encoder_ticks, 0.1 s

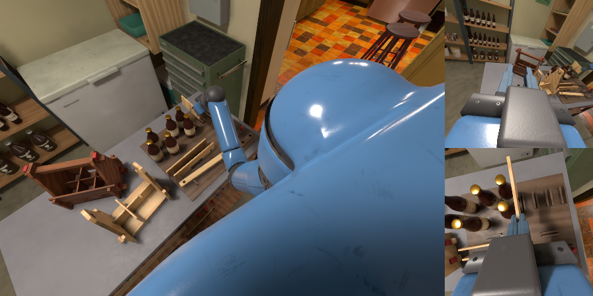R joints 27 17 99 15 -82 -25, 605 -426 220, 60 -3 -80, -2 -100 3, 5. L joints 96 -6 143 100 -109 -40, 270 402 445, 96 -24 -13, -24 -97 5, 26. Torso joints 826. Base. Camera 78 -50 878, 37 -39 -84, -72 -69 0
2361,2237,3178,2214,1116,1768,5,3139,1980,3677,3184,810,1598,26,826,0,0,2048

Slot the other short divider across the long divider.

2332,2203,3299,2205,1055,1807,0,3139,1981,3677,3185,809,1598,26,826,0,0,2048
